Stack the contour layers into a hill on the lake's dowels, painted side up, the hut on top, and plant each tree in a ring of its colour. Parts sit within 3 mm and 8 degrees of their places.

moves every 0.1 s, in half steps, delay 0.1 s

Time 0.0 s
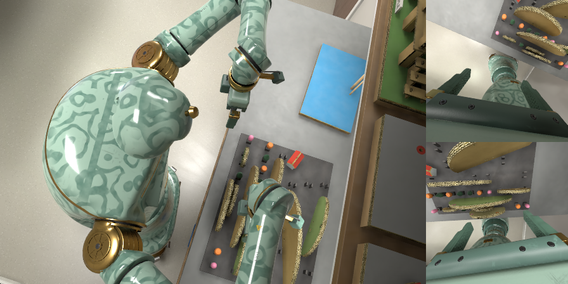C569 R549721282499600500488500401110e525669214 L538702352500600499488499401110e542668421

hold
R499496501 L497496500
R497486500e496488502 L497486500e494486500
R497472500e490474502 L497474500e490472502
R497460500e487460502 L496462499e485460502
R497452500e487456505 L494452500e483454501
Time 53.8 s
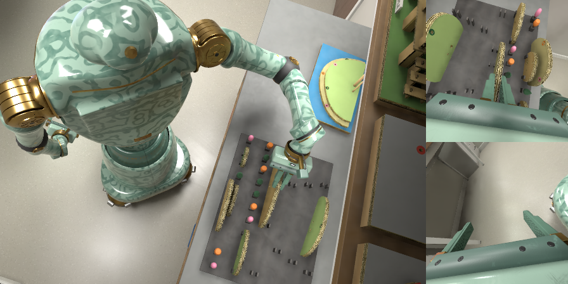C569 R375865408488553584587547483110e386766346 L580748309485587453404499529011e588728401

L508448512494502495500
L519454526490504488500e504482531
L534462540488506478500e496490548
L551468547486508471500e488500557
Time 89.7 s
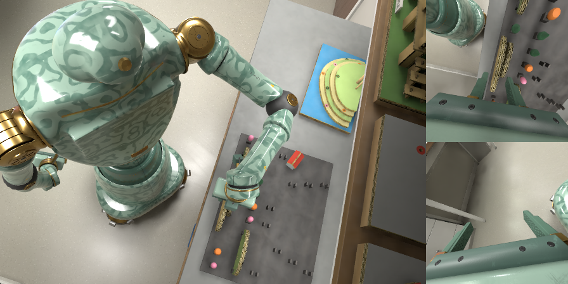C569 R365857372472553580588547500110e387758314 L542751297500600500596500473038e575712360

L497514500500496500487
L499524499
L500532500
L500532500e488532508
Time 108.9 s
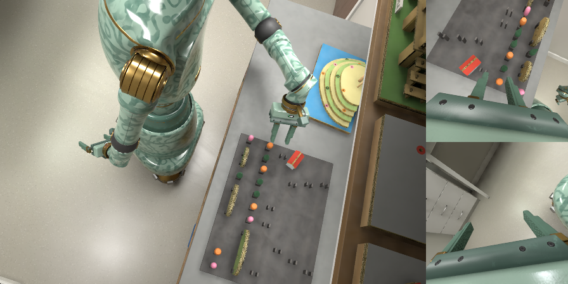C569 R406865382432553551573547550110e458766347 L583752346494587450401500511037e574731438

L497500494 B508468486
B510458482
B512451479
B513445477
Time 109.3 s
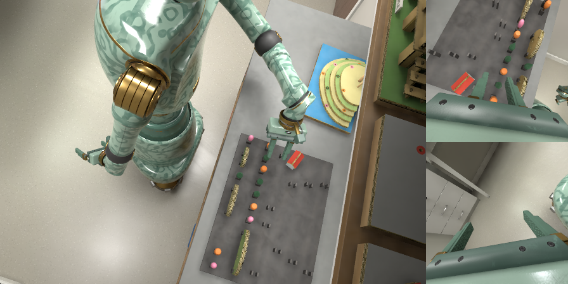C569 R403865371434553553575547547110e453766331 L578753327492587451401500515037e573731417

B514441475
B514439474
B514440474
B513443476
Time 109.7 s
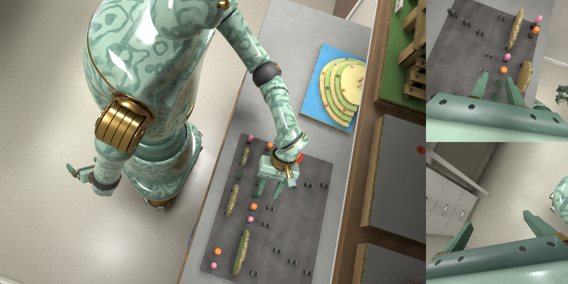C569 R396866352438553558578547541110e443766308 L568753295489587452402500522037e569731384

B512449478
B510456481
B508465485
B506475489
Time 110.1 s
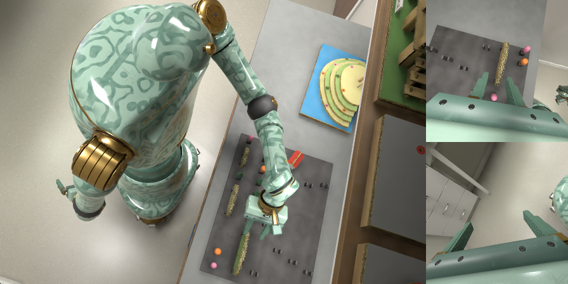C569 R390866336442553562581547536110e434766291 L557753268486587453404500528037e564731360

B504486494
hold
hold
hold
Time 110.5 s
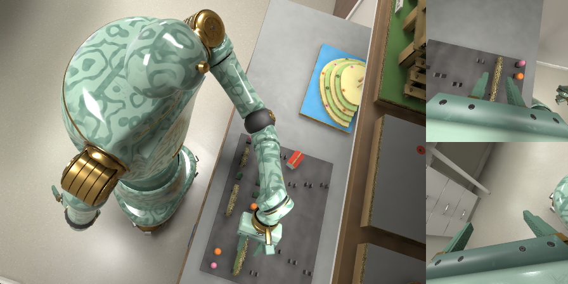C569 R388865332443553563581547535110e432766288 L555752262485587453404500529037e564731356

hold
hold
hold
hold
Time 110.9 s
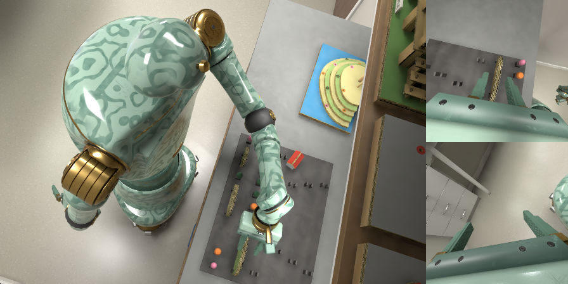C569 R388865332443553563581547535110e432766288 L555753262485587453404500529037e564731356

hold
hold
hold
L494506497
L491514495500500500489
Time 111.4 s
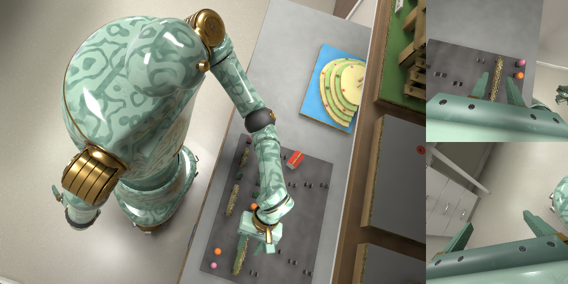C569 R388865332443553563581547535110e432766288 L554753262485587453404500529037e563731356

L494530495
L499540499500500500491
L500538500
L500528500
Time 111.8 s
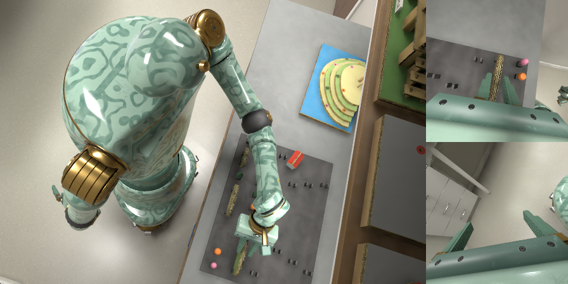C569 R388865332443553563581547535110e432766288 L554760261485587453405500530024e561734356

L499514501
hold
hold
L500500500499500499485
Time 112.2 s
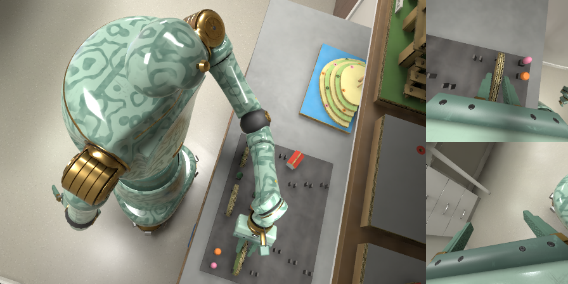C569 R388865332443553563581547535110e432766288 L554762262485587453404500530024e561735357

hold
hold
L500498500
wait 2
L500490500
L500476500
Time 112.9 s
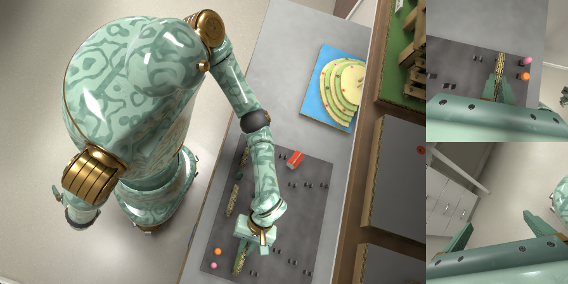C569 R388865332443553563581547535110e432766288 L554762261486587452404500530011e561735357

L500456500500498500500
L501442501497496500500
L509438505494490500500
L525440512490480499500
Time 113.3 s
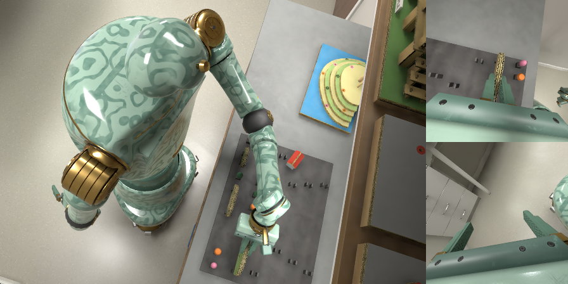C569 R388865332443553563581547535110e432766288 L554752261487586451404501527011e564731356

L545446522486468501500
L562452533482460502500
L576462548479456502500e522528559
L585472562479454502500e518536569
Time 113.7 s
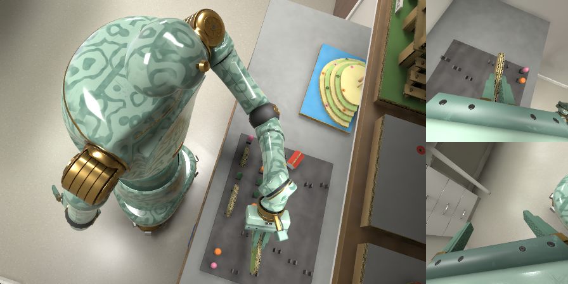C569 R388865332443553563581547535110e432766288 L564741267500580440400502503011e569734365

L588484576479452502500
L588494584478452504500
L592500595478452504500
L589504601476452505500
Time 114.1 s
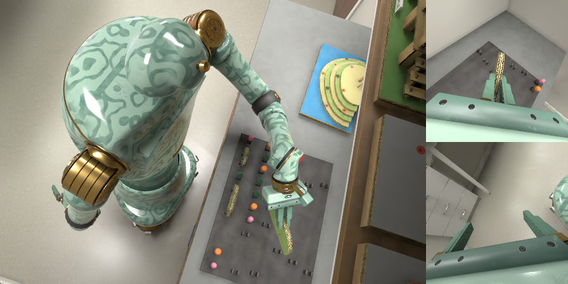C569 R388865332443553563581547535110e432766288 L583739283521569431405497469011e572742383

L588504608476452505500
L587504613475454507500
L585500614473456508500e470532597
L584498616472456507500
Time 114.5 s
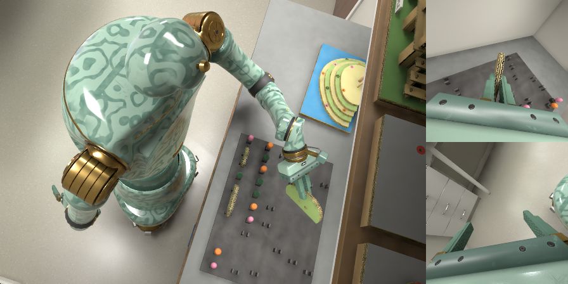C569 R388865332443553563581547535110e432766288 L602739305541558430421485441011e568749404

L580496614470456505500
L574494612468458506500
L568494606466460507500
L565496604465460506500
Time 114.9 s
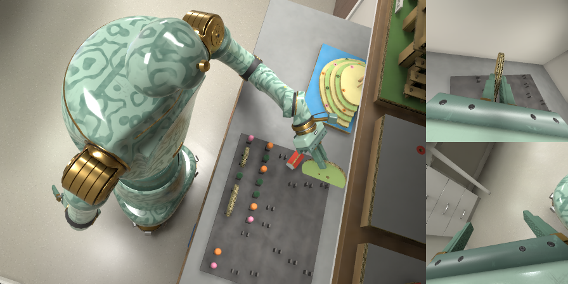C569 R388865332443553563581547535110e432766288 L620738332562544435446463424011e559753422

L559498598465460506500
L555500597463460504500
L548500596463460504500
L540500592462462503500
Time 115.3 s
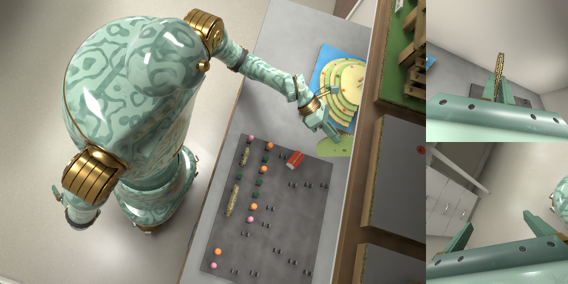C569 R388865332443553563581547535110e432766288 L630738350576533444467444424011e547758428

L535500592460462502500
L526500592460462502500
L519502594462462500500
L515504596460462499500
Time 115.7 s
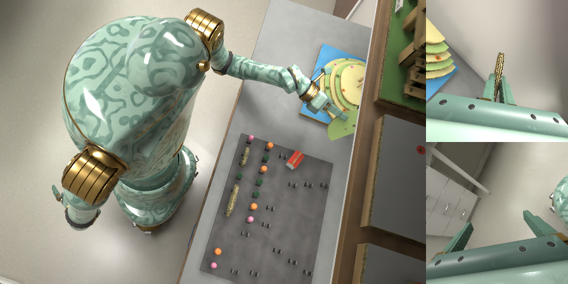C569 R388865332443553563581547535110e432766288 L637738372590519461489422438011e534764424

L511506597459462497500
L505506597459462497500
L500508600459464497500
L497508601459464495500
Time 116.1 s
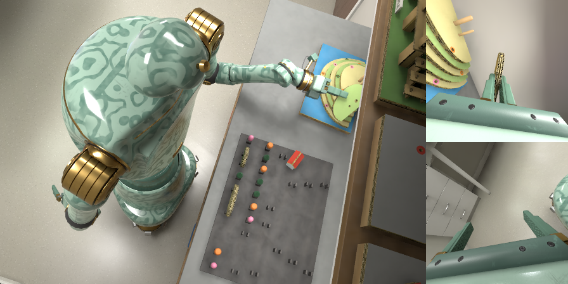C569 R388865332443553563581547535110e432766288 L639739392598509482501408462011e523768415

L491508601460464493500e465510441
L488508598460464493500e475506439
L488508587466468493500
L489510571470474494500
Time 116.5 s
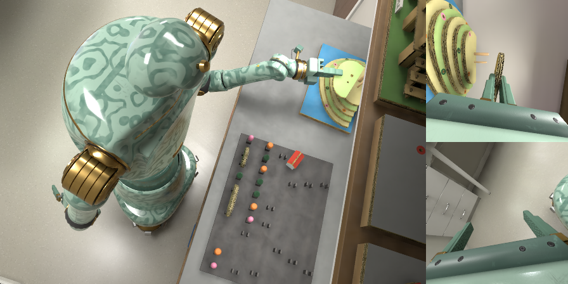C569 R388866332443553563581547535110e432766288 L637740411600502503503401486011e517770404

L492508550477482495500
L494506530487488496500
L496504513494494497500
hold
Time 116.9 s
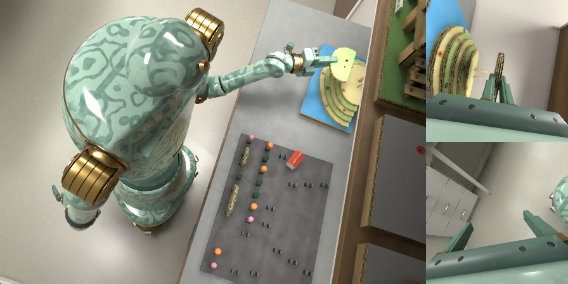C569 R388865332443553563581547535110e432766288 L635741420599500515500400499011e517770399

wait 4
L500498500
hold
hold
hold
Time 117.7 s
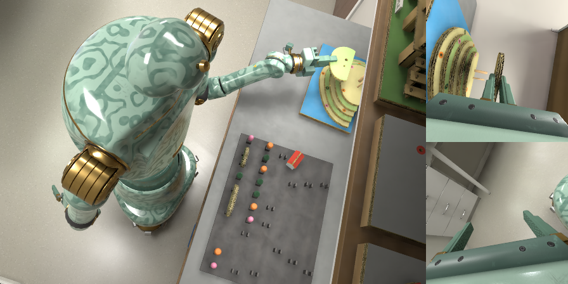C569 R388865332443553563581547535110e432766288 L635741420599500515500400500011e517770399

Le499500516
Le495500544
L501500499e491498568
Le493494578
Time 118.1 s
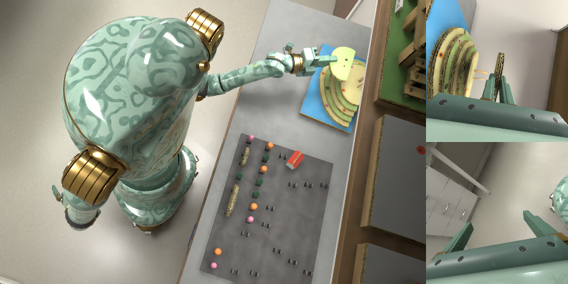C569 R388866332443553563581547535110e432766288 L635741420599500515500400500011e516770406

Le495490582
L500498497499502501500e499486584
Le502480586
L501500499e506474587
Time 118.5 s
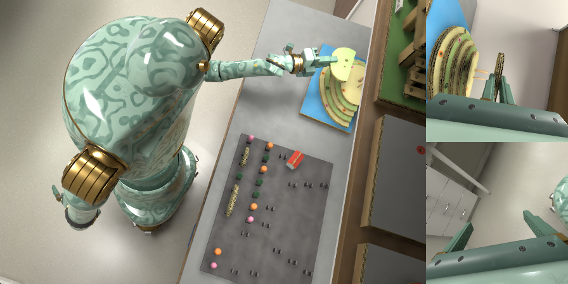C569 R388865332443553563581547535110e432766288 L635741420599500515500400500011e515767423

Le511466592
L500502497e515460590
Le522452591
L500500497499502501500e526448584
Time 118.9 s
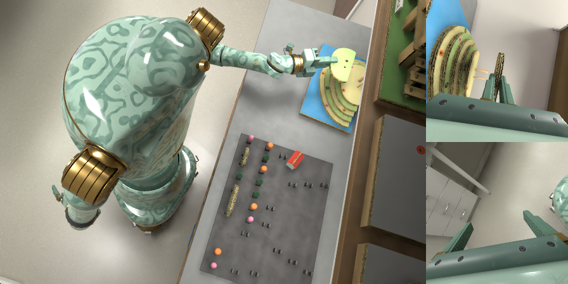C569 R388865333443553563581547535110e432766288 L635741420599500515500400499011e519759442

Le519464553
hold
hold
hold
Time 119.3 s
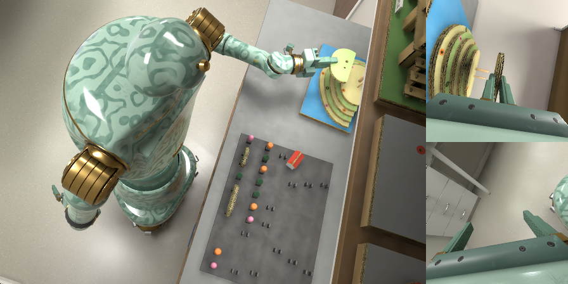C569 R388865332443553563581547535110e432766288 L636741420599500515500400500011e521754449

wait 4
L508500500
L518498495500498500500e516510482
L534498490e528518466
L545500487501498501500e538524456
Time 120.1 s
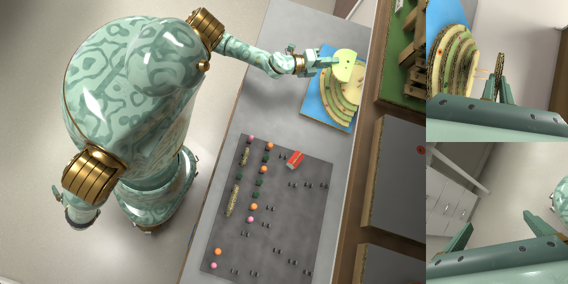C569 R388865332443553563581547535110e432766288 L638741420599500516500400500011e524756445

L555502485503498500500e543526444
L557502485e544524437
L556502484501498499500e543520436
L550504487500496500500e540516442
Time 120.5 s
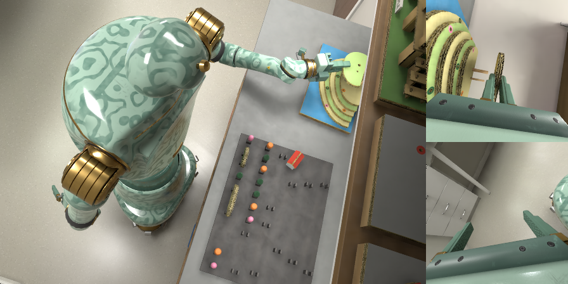C569 R388865332443553563581547535110e432766288 L651742416599500517500400498011e533761433

L536508490e528510455
L522510493e513508468
L510512498501500501500e502506477
L501512501e495508482
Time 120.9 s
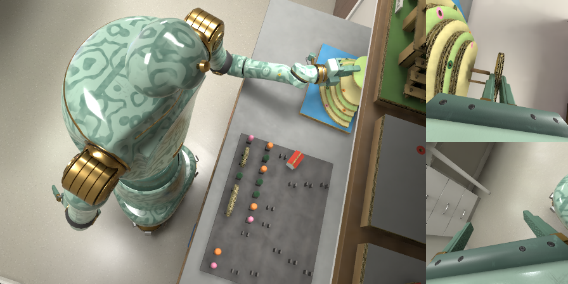C569 R388865332443553563581547535110e432766288 L657743414598500518501400498011e537763425

L499514501e492508482
L500514500e492508482
L500514500e494506480
L499516501e492506482
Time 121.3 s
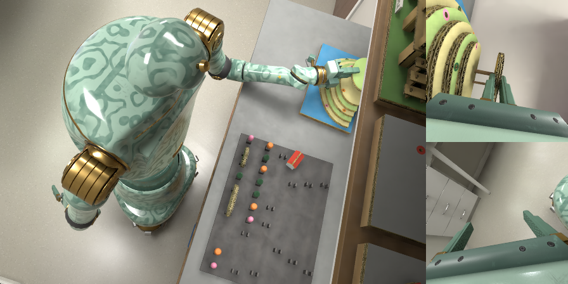C569 R388866332443553563581547535110e432766288 L657746414598500518501400498011e536764421

L500522500e492506488
L501524501e494504492
L501528501
L501530501
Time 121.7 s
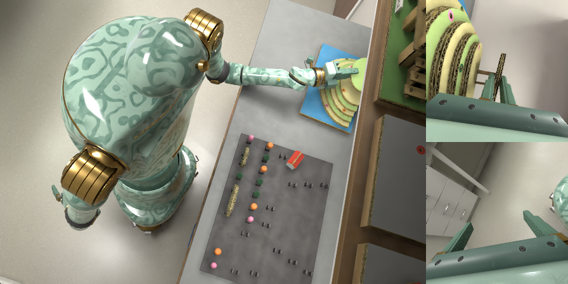C569 R388866332443553563581546535110e432766288 L657748414598498518498400497015e534766418

hold
L501522501499498507500
hold
hold
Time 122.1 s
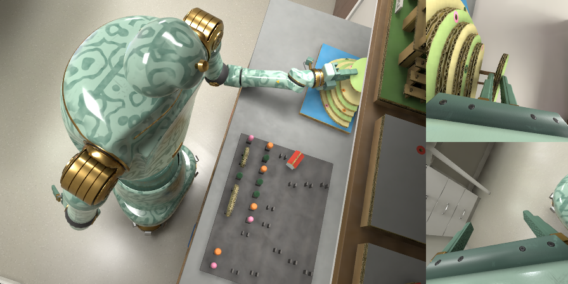C569 R388866332443553563581546535110e432766288 L656749414598497518497400498016e534766416

L503516503e500500497
R503490500e497490497 L502504504e495498446
R503474500e496472496 L500486506e495482405
R501458499e492458488 L500466506499498504500e499462395
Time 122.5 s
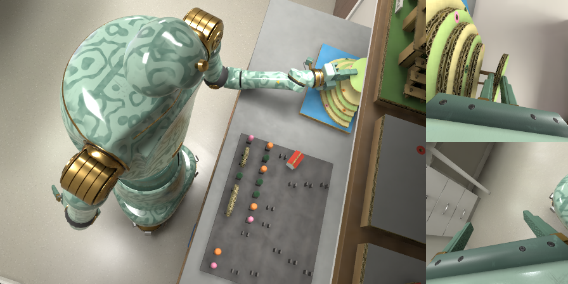C569 R388864332443553563581547535110e432764288 L656748414598499517499400498015e533765406

R500454500e491454489 L500462506500496503500e505448409
R500460500e496460504 L500468503e506446429
R499476501e499476510 Le505462445
R497490503 Le504482463
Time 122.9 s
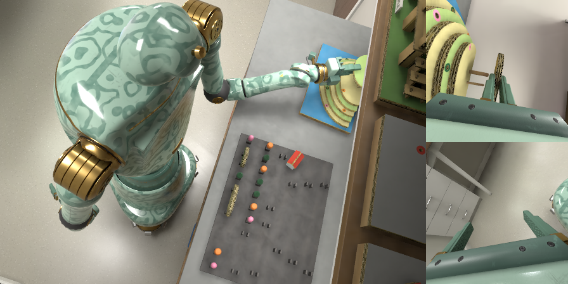C569 R388856332443553563581547535110e431756288 L657741414598500518500400498011e534755391

hold
L500496503
hold
L499498501
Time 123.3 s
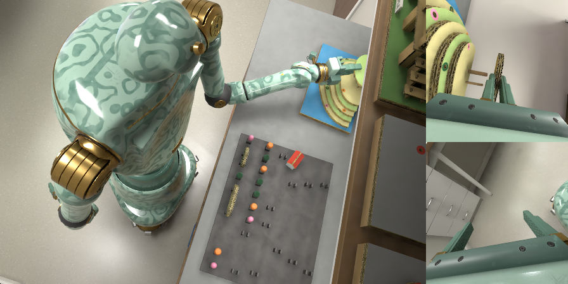C569 R388855333443553563581547535110e431756287 L657741414598500518501400498011e534755390

hold
Le499502510
hold
L494498503e494504516
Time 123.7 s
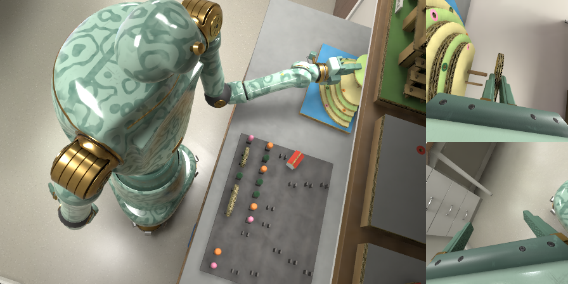C569 R388855333443553563581547535110e431756287 L657741414598500518501400498011e534755391

L487498502
L472500507
L458502510
R500500500 L447502513
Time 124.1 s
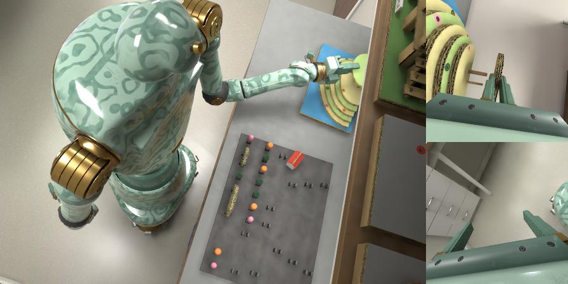C569 R388855332443553563581547535110e431756288 L653741415598500518501400498011e529757393

L440502515
L441500517
L445500515
L461500510
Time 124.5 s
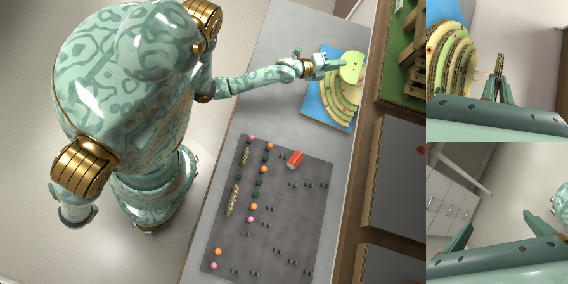C569 R388856332443553563581547535110e431756288 L639742419598500519501400498011e517759396

L475502507e472502518
L489500503e485502519
Le495502509
hold
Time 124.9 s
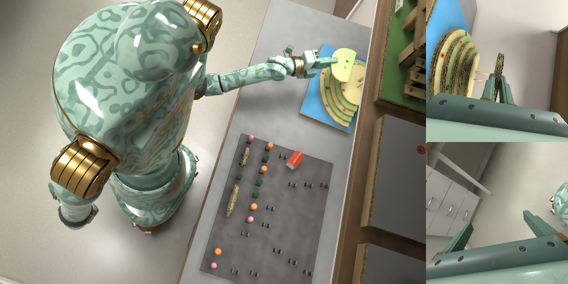C569 R388855333443553563581547535110e431756288 L636742420598500519501400498011e513759399

L500500500
hold
hold
hold
L508498497
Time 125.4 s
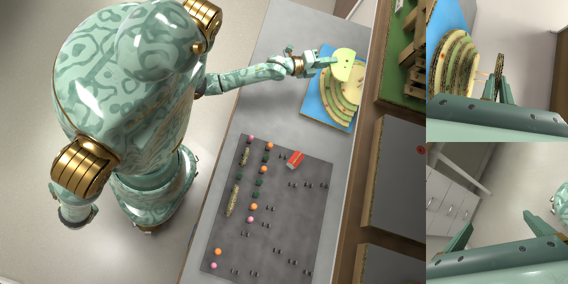C569 R388855332443553563581547535110e431756287 L636742420598500519501400498011e513759399

L517498494
L532500489
L545500484501500501500
L553500481
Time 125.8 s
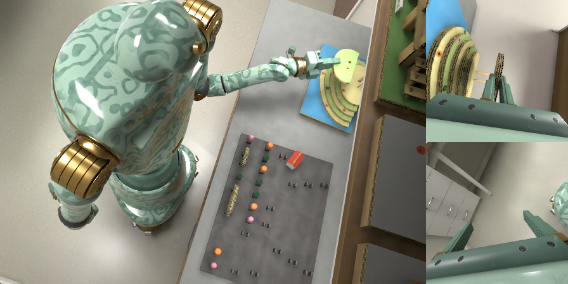C569 R388856332443553563581547535110e431756287 L641742418598500519501400498011e519759396

L556502481500498500500
L553506481499496501500
L549506482
L536508487
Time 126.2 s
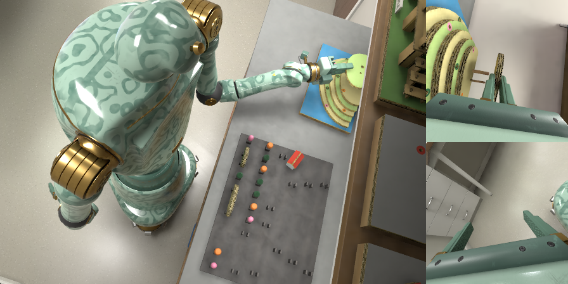C569 R388855333443553563581547535110e431756287 L652743414598501520501400498011e530756390

L522508493
L508506497
hold
hold
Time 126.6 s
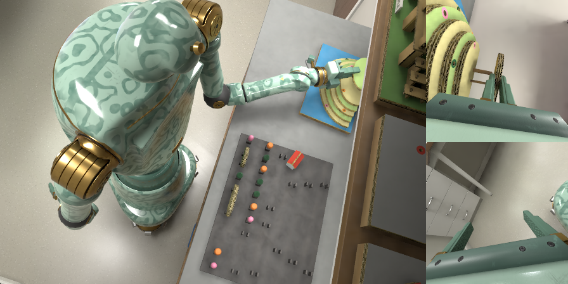C569 R388855333443553563581547535110e431756287 L657744412598501520502400498011e533755389

hold
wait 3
L500504500
L501508501
L501510501
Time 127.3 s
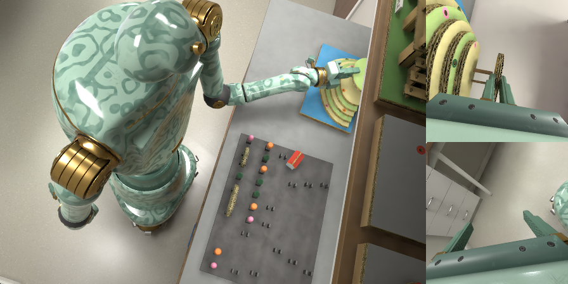C569 R388855332443553563581547535110e431756287 L657745412598501520502400498011e533755389

L500512500
L500514500
L500520500
L500522500
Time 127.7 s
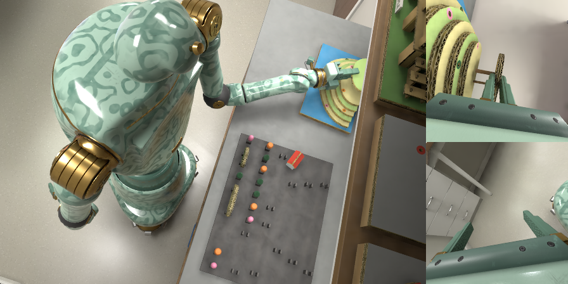C569 R388856332443553563581547535110e431756287 L657746412598499520500400498012e533755389

L500526500
L501528501
L504518501
L501510501
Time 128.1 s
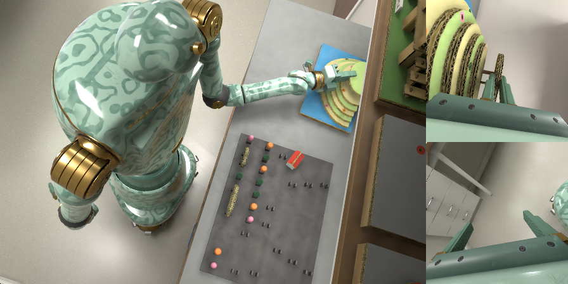C569 R388856333443553563581547535110e431756287 L656751412598501520501400498011e532756389

hold
hold
L501500501501498501509
hold
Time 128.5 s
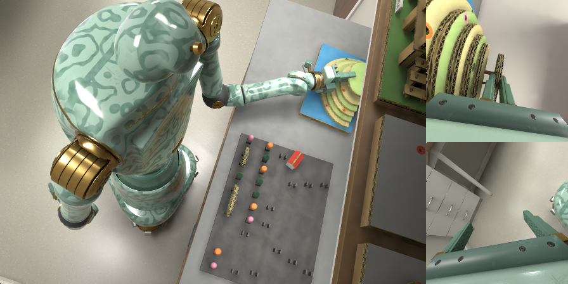C569 R388856332443553563581547535110e431756287 L657752412598501521502400497020e532755388

L503500500500500500500
hold
L497498500
L492500503
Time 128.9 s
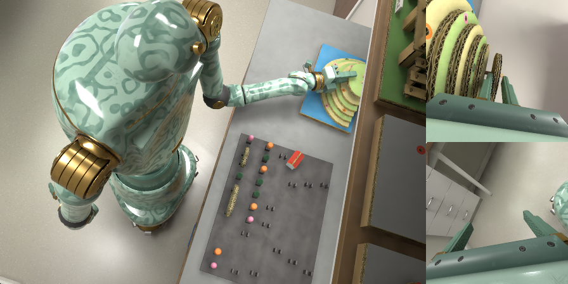C569 R388855333443553563581547535110e431756287 L657752412598501520502400497020e532755388

L485500505
L472502510
L464504513
L467504513
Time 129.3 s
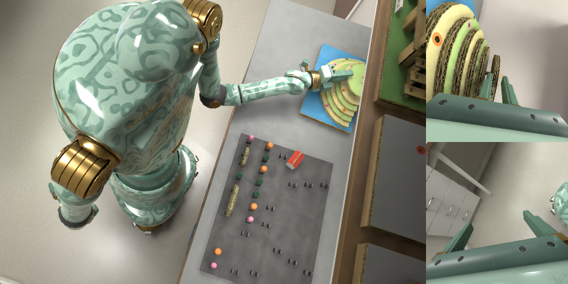C569 R388855332443553563581547535110e431756287 L652752414598501520502400497020e527757390

L479502508
L490502505
hold
hold
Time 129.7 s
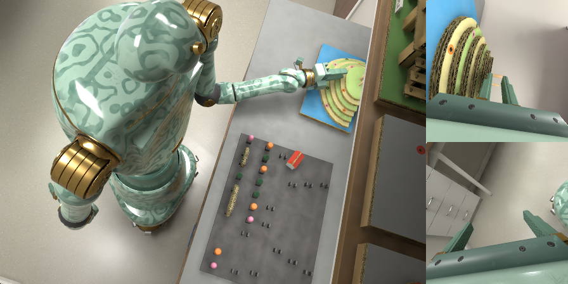C569 R388855332443553563581547535110e431756287 L649753415598501520502400498020e525758391

hold
L493498502501502501500
L484496499503506506500
L478490488509514508500
L478484468517522508500
